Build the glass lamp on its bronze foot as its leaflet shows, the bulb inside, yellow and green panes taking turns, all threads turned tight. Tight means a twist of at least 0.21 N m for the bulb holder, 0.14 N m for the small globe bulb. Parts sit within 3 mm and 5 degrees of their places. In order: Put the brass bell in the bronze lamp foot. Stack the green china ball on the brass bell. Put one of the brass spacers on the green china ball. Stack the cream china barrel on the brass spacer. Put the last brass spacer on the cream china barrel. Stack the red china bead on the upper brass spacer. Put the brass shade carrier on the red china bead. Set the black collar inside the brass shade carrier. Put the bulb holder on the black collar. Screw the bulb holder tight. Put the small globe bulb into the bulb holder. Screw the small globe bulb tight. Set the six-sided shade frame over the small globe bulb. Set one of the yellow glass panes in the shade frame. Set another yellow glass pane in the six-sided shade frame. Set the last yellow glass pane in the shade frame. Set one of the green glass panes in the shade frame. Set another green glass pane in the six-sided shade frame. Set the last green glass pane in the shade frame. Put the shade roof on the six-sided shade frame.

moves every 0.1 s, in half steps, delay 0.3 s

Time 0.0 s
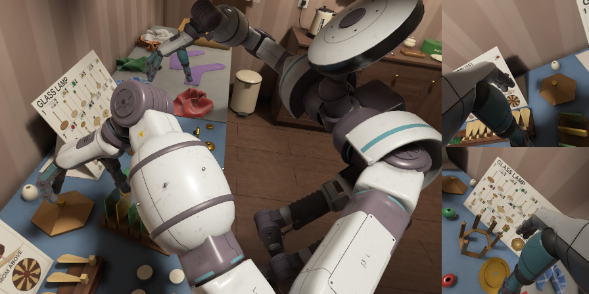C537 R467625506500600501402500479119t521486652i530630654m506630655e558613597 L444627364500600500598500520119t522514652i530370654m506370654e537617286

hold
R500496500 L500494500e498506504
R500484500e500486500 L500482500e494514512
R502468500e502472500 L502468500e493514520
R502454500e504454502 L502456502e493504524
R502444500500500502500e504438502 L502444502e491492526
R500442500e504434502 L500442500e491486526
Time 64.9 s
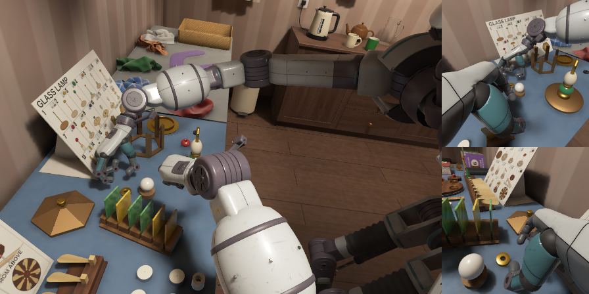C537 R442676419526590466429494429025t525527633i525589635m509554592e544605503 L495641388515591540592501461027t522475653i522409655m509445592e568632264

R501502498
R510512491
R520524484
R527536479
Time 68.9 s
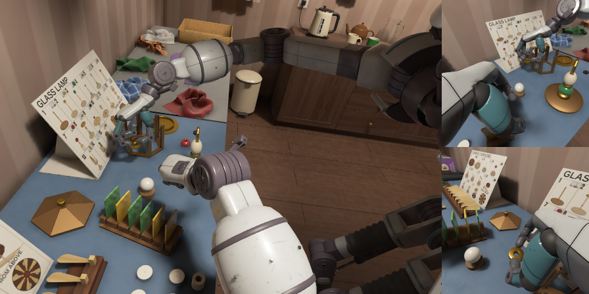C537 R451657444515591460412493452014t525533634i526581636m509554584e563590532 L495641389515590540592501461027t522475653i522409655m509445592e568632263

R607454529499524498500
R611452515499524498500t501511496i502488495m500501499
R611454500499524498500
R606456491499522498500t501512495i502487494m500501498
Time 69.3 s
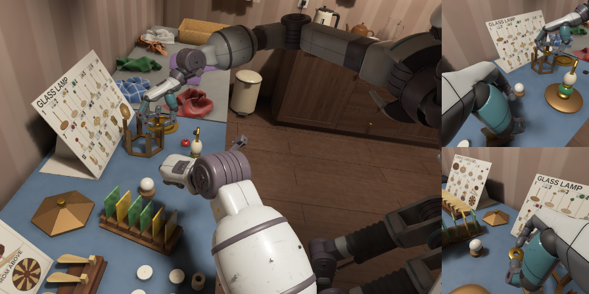C537 R467647458507591458405493468014t525533634i526581636m509554584e583579549 L495641389515590540592501461027t522475653i522409655m509445592e568632263

R586466487499518498500e566484524
R559476489501512498500t501513494i502486493
R529488491
Rt501514494i503485493m500500499
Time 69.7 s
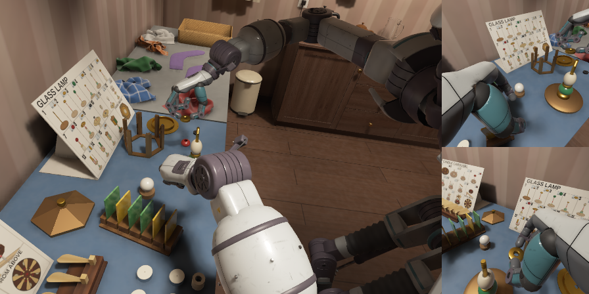C537 R489638459500590457401493486014t525533634i526581636m509555583e603574558 L495641389515590540592501461027t522475653i522409655m509445592e568632263

R500500500
Rt501515493i503484492m500500498
hold
R501500489
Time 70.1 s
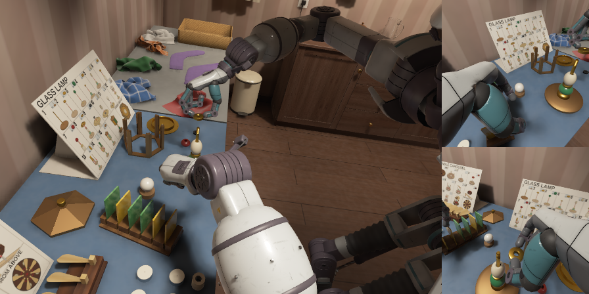C537 R497634458497591458401493491014t525533634i526581636m509556581e609573560 L495641389515590540592501461027t522475653i522409655m509445592e568632263

R504500470
R505500455
R506500450
R505504459
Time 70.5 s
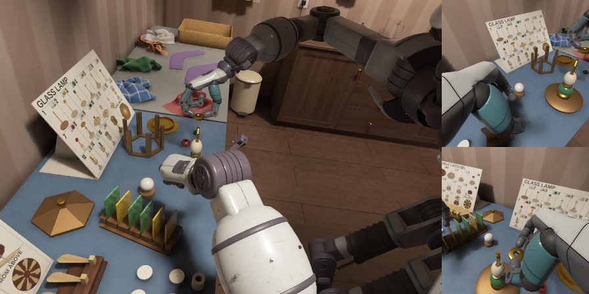C537 R497634457498591458401494491014t525533634i526581636m509556580e609573560 L495641389515591540592501461027t522475653i522409655m509445592e568632264

R504512478
R500518494
R500520500
R500514500
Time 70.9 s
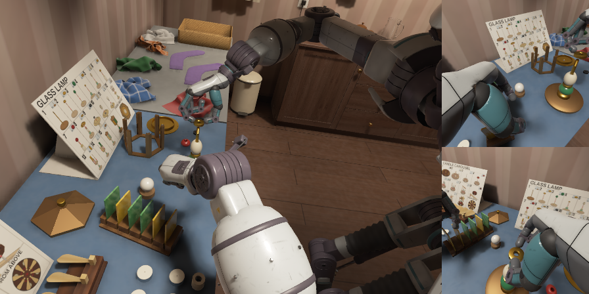C537 R498635448498591458401494491014t525533634i526581636m509556580e603574558 L495641389515591540592501461027t522475653i522409655m509445592e568632264

hold
R501502502
R501500502
hold
